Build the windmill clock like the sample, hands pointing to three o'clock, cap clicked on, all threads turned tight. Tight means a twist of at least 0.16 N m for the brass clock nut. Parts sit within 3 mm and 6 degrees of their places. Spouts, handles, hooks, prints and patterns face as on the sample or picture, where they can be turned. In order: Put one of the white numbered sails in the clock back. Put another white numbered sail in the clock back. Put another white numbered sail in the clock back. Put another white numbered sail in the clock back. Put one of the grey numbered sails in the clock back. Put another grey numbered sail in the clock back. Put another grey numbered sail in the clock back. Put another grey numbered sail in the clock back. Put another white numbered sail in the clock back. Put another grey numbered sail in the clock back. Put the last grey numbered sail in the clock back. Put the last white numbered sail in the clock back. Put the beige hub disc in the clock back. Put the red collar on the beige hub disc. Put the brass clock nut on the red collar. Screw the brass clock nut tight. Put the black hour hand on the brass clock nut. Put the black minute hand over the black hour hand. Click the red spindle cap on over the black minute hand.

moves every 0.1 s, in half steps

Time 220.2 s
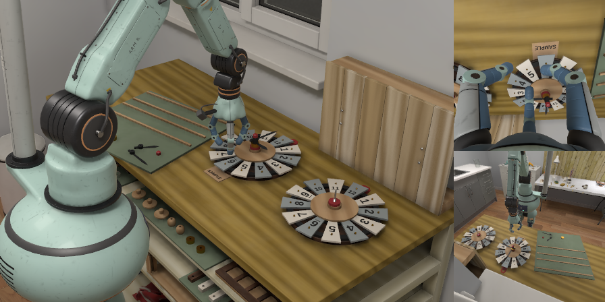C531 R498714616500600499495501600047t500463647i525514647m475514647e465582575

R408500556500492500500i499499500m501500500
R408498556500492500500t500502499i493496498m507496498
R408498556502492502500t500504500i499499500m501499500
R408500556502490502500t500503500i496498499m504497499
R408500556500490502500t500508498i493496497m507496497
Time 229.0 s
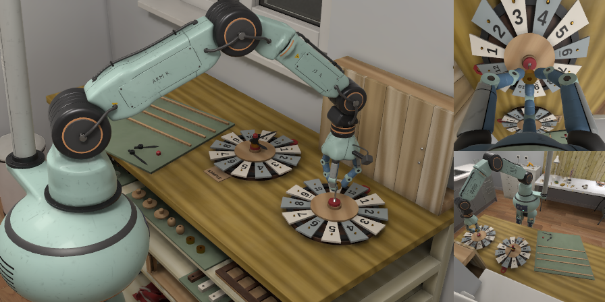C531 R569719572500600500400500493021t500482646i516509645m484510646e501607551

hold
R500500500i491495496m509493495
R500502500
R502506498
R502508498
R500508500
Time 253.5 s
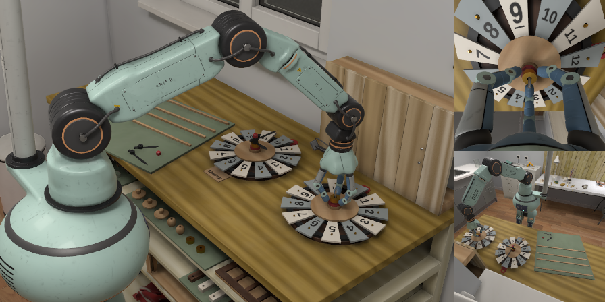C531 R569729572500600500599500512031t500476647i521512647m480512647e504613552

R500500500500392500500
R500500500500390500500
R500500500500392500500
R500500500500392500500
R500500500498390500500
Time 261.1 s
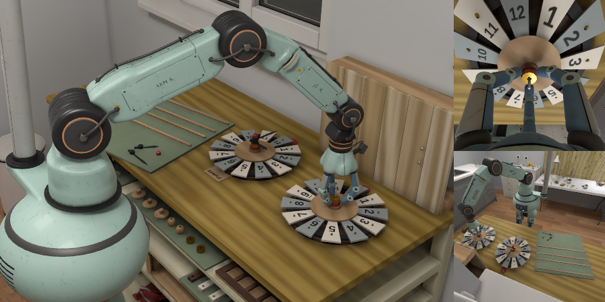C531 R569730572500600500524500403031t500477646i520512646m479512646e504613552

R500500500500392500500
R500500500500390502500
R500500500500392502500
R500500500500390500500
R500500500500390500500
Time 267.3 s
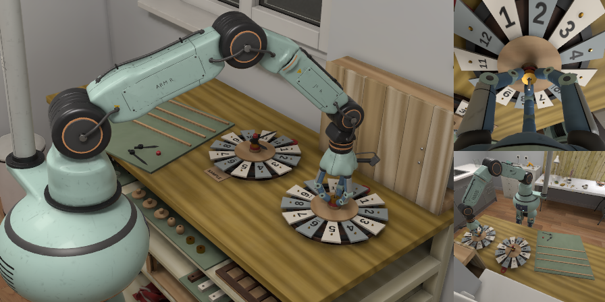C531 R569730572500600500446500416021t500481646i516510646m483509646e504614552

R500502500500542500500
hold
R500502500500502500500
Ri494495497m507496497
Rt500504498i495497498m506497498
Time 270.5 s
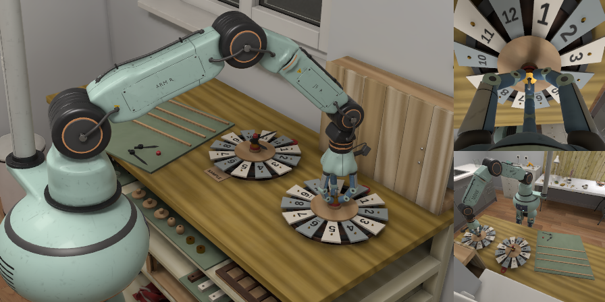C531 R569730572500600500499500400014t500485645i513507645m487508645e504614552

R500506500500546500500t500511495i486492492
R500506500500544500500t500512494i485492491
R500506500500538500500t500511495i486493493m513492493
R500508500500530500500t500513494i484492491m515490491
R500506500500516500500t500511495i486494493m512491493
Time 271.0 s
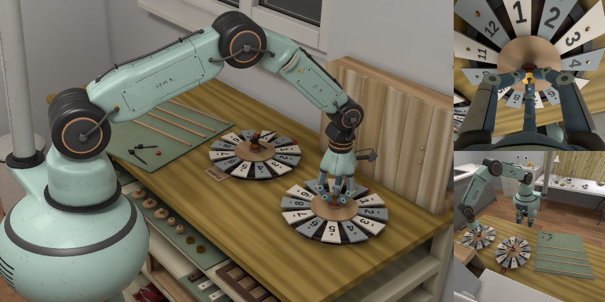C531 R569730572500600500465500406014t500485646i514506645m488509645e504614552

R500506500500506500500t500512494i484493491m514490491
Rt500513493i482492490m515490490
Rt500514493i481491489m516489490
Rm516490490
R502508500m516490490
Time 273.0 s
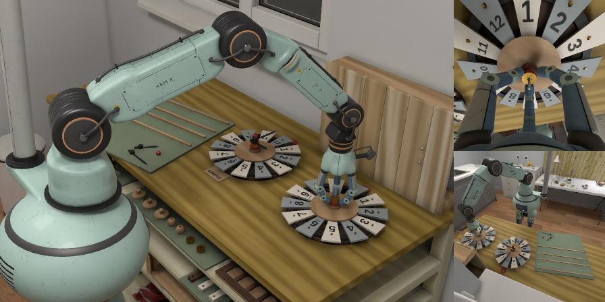C531 R569730572500600499477499403025t500481648i518510647m482511647e504614552

Ri494497500m505497500
Rt500506498i494497497m505497498
Rt500516494i484490491m515491492
Rt500522489i477486484m522487485
Rt500520490i479487486m521488487
Rt500515492i482490489m517490490
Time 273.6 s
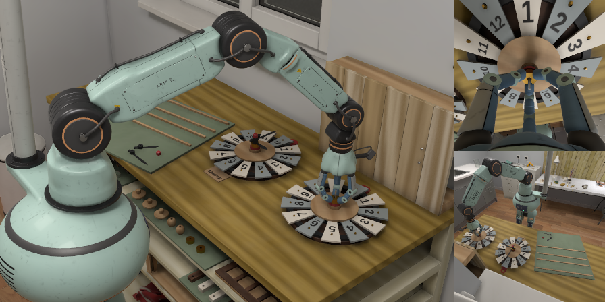C531 R569730572500600499477499403015t500485646i513508645m486508645e504614552

hold
Rt500514493i483490490m516491491
Rt500516492i482489489m518490489
R498502500500506500500t500518491i480488487m520489487
R500504500500518500500
R500506500500530500500t500517491i480489487m519489488
R500506500500538500500i480490488m517489489
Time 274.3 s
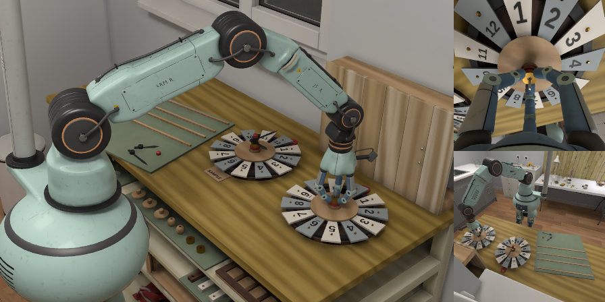C531 R569730572500600500465500406017t500484646i515507646m486510645e504614552

R500506500500544500500t500516492i480491489
R500506500500546500500t500512494i484493492m512491493
R500506500502544500500t500513493i482493490m513489491
R500508498502536500500t500514493i481492490m514489491
R500508498500524500500
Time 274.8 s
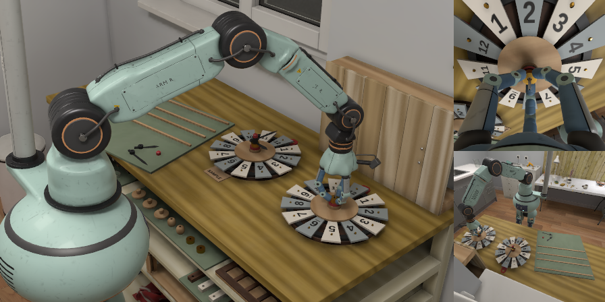C531 R570730572500600500431500428014t500486646i514505645m487510645e504614552

Ri482492490
Rm516488490
hold
Rm515489491
Rt500514493i485494491
hold
Rt500513493
Rt500514493i484493491m516488491
Rt500515492i483492491m517488490
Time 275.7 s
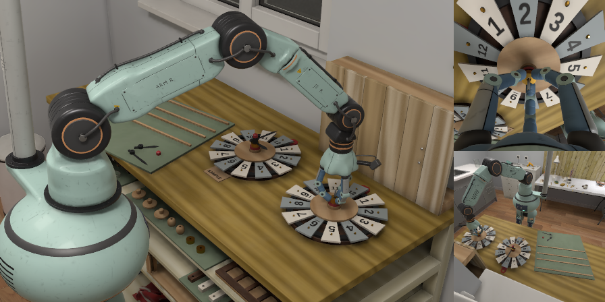C531 R570730572500600499429500430014t500486646i513505644m487511645e504614552

R498508504t500506497i491496496m508493496
R498504504t500498500i500501500m499500500
R498502504t500493501i505504501m494502501
Rt500490500i508507501m490504501
R500500502500486500500t500490500i509508501m490503501
R500498500500458500500t500495500i506506501m496501501
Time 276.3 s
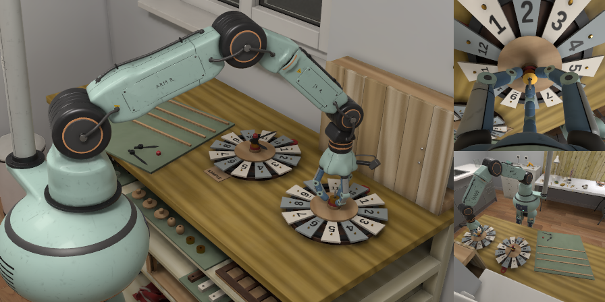C531 R569730572500600500432500427031t500476646i520510645m479513646e504614552

R500498500500440500500i502502501
R500500500500434500500
R500500500500448500500m501499500
R500500500500474500500
hold
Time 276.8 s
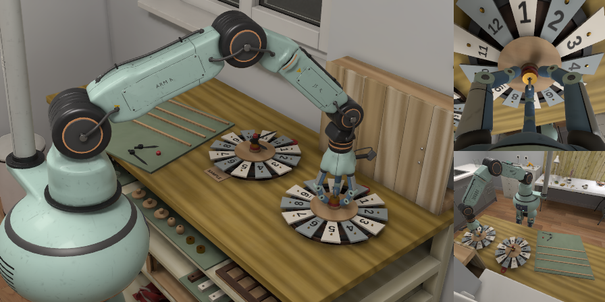C531 R569730572500600500472500404034t500475646i522513646m478513647e504614552

hold
Rt500505500i496498500m504497500
hold
R500502498i496498500
Rt500505500i496498500m504498500
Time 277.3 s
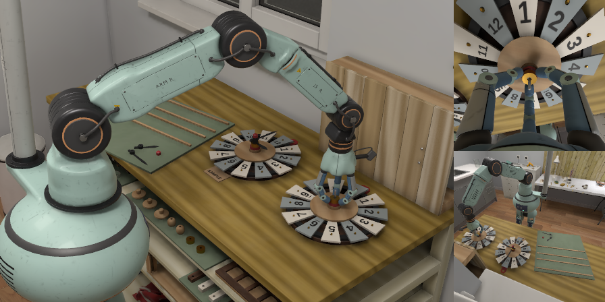C531 R569730572500600500472500404025t500480646i518511646m482510647e504614552

Ri496498500m504498500
Rt500501500i499499500m501499500
Rt500508496i489494494m512493494
Rt500517491i479488487m522487486
Rt500523487i472484480m529484479
Rt500522487
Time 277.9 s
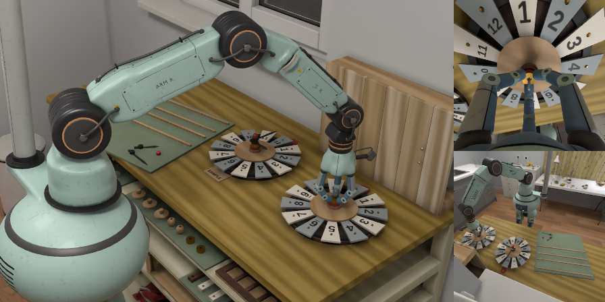C531 R569730572500600500472500404014t500485645i512508644m486507645e504614552

Rt500517491i478487485m524487484
Rt500520489i475485482m527485481
R500500500500502500500t500522487i473484479m529484478
R500502500500512500500t500518490i478486485m524487484
R500504500500524500500t500516491i481488487m522489486
R500504500500534500500t500516491i480487486m523488485
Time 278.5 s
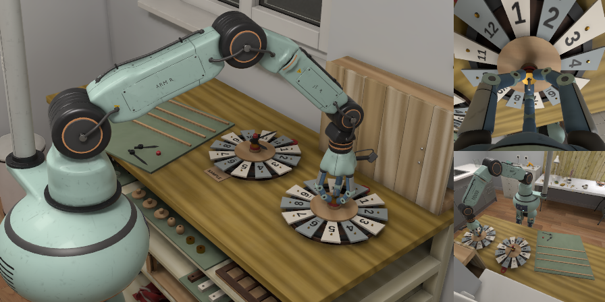C531 R569730572500600499460499408013t500486644i513507644m487508645e504614552

R502504500500542500500t500519489i476486483m525485482
R502506500500546500500t500515492i479490487m520487486
R502506500502544500500t500518490i476489484m523485484
R502506500502538500500t500520488i473487481m526483480
R502508500500530498500t500522487i471485478m528482478
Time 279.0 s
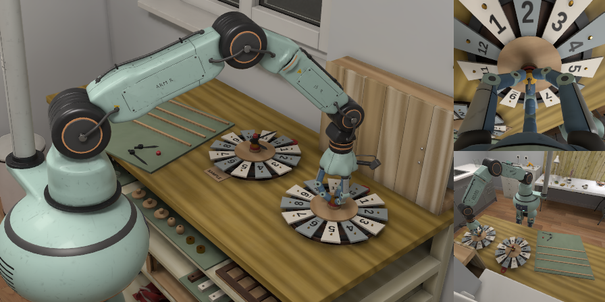C531 R569730572500600500429500430014t500486644i513506645m488509645e504614552

R502508500500518498500
R502508500
Rm528481477
Rm528482478
Rt500517491i477488485m522486485
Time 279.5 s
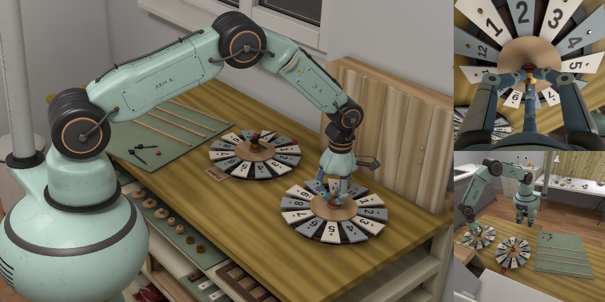C531 R569730572500600500425500433013t500486644i514506645m488509645e504614552

R502504500t500506497i492496496m508495496
R502502500t500499500i501501500m499501500
R502500500t500496500i503502500m497502500
R502500500500496500500t500492501i506504501m493503501
R500502500500470500500t500491501i507505501m492503501
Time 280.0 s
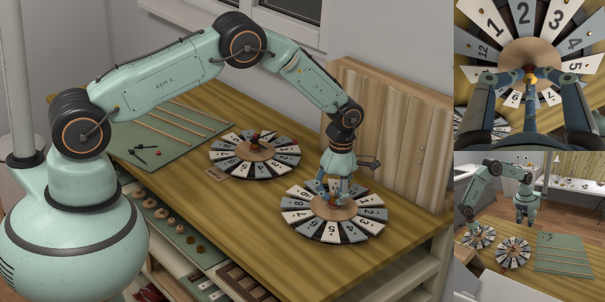C531 R569730572500600500426500432021t500482645i517508645m485511645e504614552

R500500500500442500500i505504501m493502501
R500498500500428500500t500497501m496501501
R500498500500432500500t500499501
R500500500500458500500
R500500500500484500500
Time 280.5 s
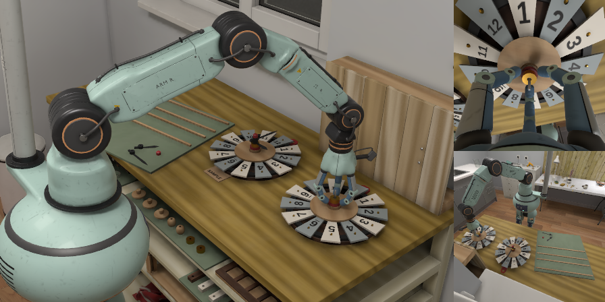C531 R569730572500600500471500404034t500475647i521512646m478513647e504614552

hold
hold
Rt500505500i496499501m504497500
hold
Rt500505500i496498500m505497500
Rt500505500i495497500m505497500
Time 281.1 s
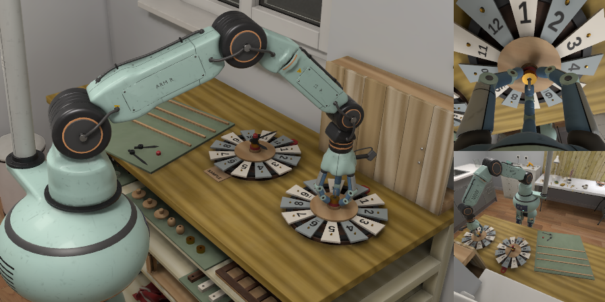C531 R569730572500600500472500404026t500480647i518511647m481511647e504614552

Rt500502499i496498498m504498498
Rt500510495i487492493m513492493
Rt500515492i481489488m520488487
Rt500518490i478487486m523486485
hold
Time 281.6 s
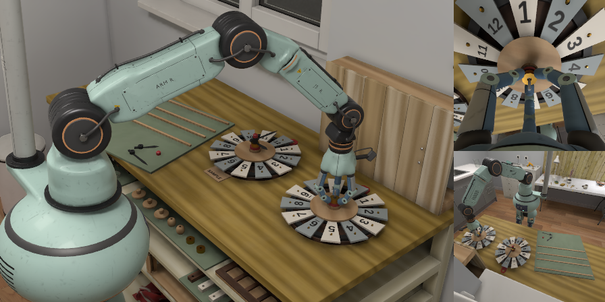C531 R569730572500600500472500404019t500483645i515508645m485509646e504614552

Rt500517491i478488486m522487486
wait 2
R500500500500502500500
R500502500500512500500
R500502500500524500500
R500504500500536500500t500519490i475488484m523484484
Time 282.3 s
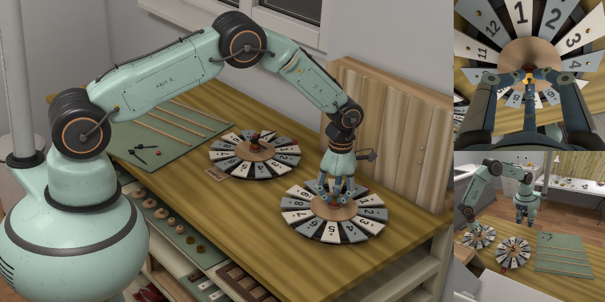C531 R569730572500600500463500407015t500485645i514506645m487510645e504614552

R500504500500542500500t500520488i473487481m525483481
R500504500500546500500t500522487i471486478m527481478
R498506500500546500500i471487478m528481477
R498506502502538500500m528480477
R498506502502530500500i471488479
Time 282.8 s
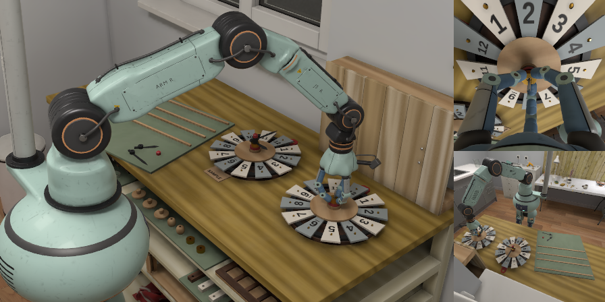C531 R569730572500600500431500428014t500486644i514503644m489512645e504614552

R498506502500518500500
hold
hold
R500506500
hold
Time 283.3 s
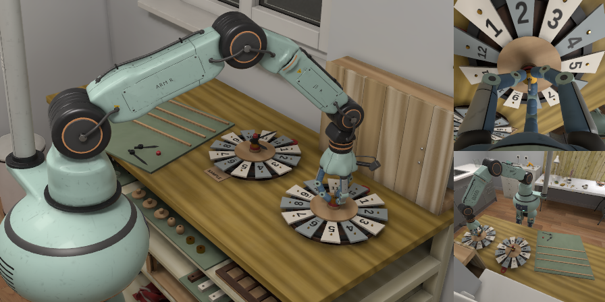C531 R569730572500600499425499434014t500486644i515502645m490513644e504614552

Rt500517491i476490485m521484485
R500502500t500506497i492497496m507493496
R500500500t500498500i502502500m498500500
Rt500496500i504503500m496501500
R500500500500498500500t500492501i506507501m492502501
R500500500500482500500t500490502i507508502m490501502
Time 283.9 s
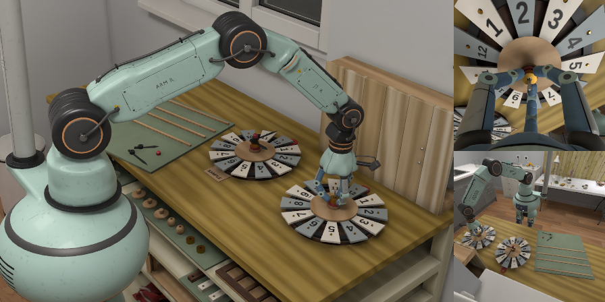C531 R569730572500600499425499433022t500482645i518505645m487514645e504614552

R500500500500466500500t500494502i504507502m492499502
R500498500500450500500t500497501i501504501
R500498500500440500500i500503500
R500500500500446500500m499499500
R500500500500458500500t500499500i500501500
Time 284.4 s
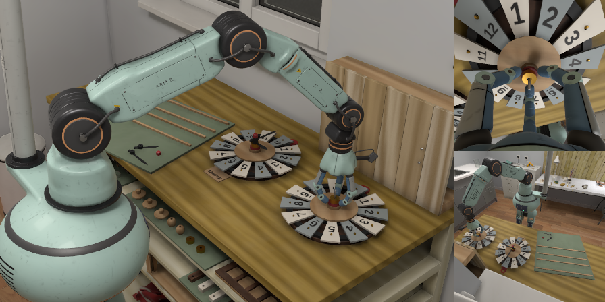C531 R569730572500600499461499408033t500476646i522512646m479513647e504614552

R500500500502476500500
hold
R500500500500500500500
hold
Rt500504500i496498500m504497500
hold
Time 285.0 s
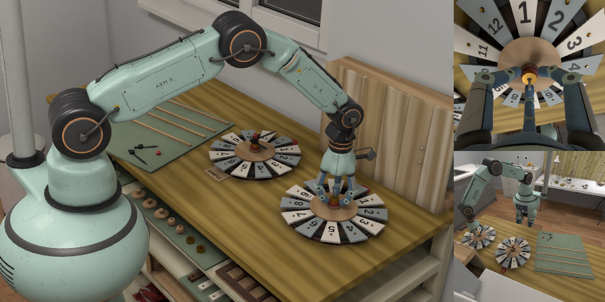C531 R569730572500600500472500404033t500475646i521512646m479512647e504614552

Rt500504500i496498500m504497500
Rt500504500i496498500m505497500
Rt500504500i496498500m502499500
Rt500504500i496498500m500500499
Rt500505497i492495496m509495495
Rt500512494i484490490m519489489
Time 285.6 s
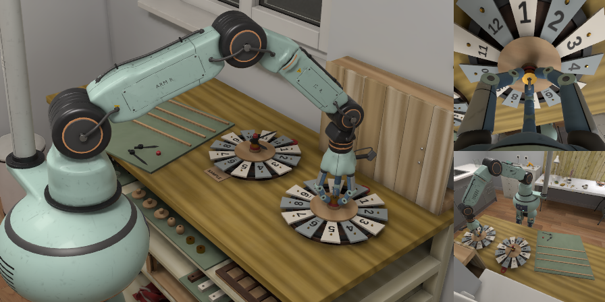C531 R569730572500600500471500404022t500481647i516510647m482510647e504614552

Rt500517490i477487484m526485484
hold
Ri478488486m523486485
Rm521488486
R500498500500502500500t500516492i478488486m523487485
R500500500500512500500t500519490i475487483m526485482
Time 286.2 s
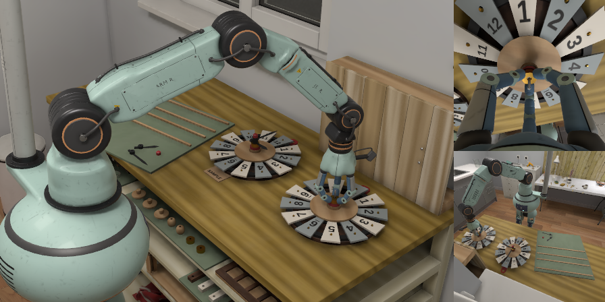C531 R569730572500600500470500405016t500484645i514507645m486509645e504614552

R502502500500524500500t500518490i476487483m525485483
R502504500500534500500t500516492i478490486m521486486
R502504500500542500500t500517490i475489483m523484483
R500506500500546500500t500520489i472489481m525481480
R500506502500544500500t500518490i475489483m525482481
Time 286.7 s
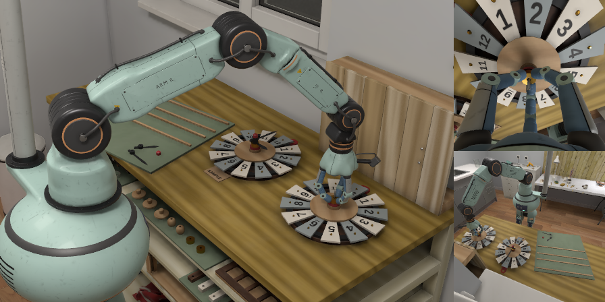C531 R569730571500600500438499421014t500486644i513504644m488511645e504614552

R500506502500538500500t500515492i478491486m522483484
R500508502500530500500t500518490i475490483m524481481
R500508502500518498500t500520488i472489480m527479478
Rt500521487i470488478m528477476
hold
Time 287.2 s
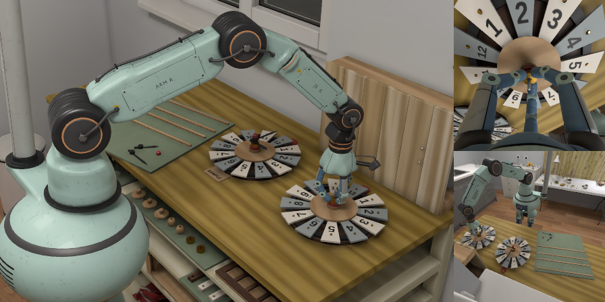C531 R569730572500600499425499434014t500486644i515503644m490512645e504614552

R500508502502500500500m527478476
hold
hold
Rt500521487
hold
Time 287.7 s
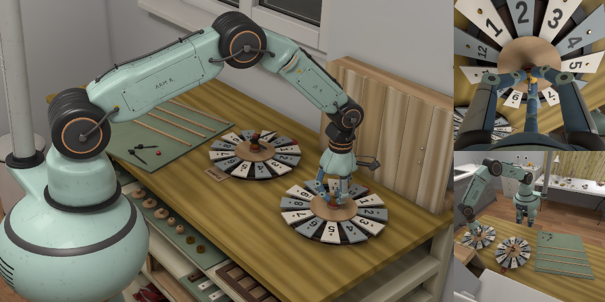C531 R569730572500600499425499434014t500486644i515502645m490513645e504614552

R500506500t500519489i472488480m525479479
R500502500t500508496i484495491m513486490
R500496500t500494501i501504499m495496499
R502484500t500488503i508509502m487501502
R502466502t500487502i510510502m485501502
